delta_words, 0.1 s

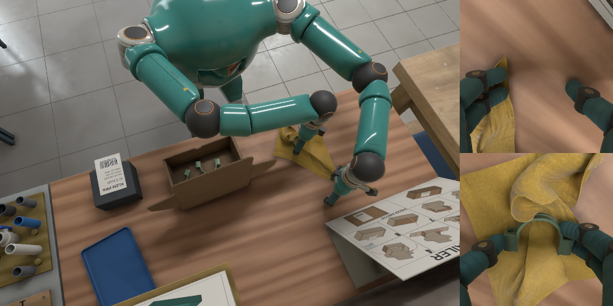R 244 841 364, 1 100 -1, 47 0 88, 58, tips 0 -39 145, 12 30 146, -12 42 147. L 332 849 205, 1 100 1, -51 1 -86, 59, tips 0 39 145, 12 -38 147, -12 -38 146. Base. Camera 1646, 1 93 36, 100 -1 0

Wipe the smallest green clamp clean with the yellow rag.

R left 16 down 3 away 17 tipaway 0 close 15t500534491i500482495m500471495 L right 3 down 16 tipnear 1 tipleft 1 open 1t500500500i500503501m500495502 B500500500
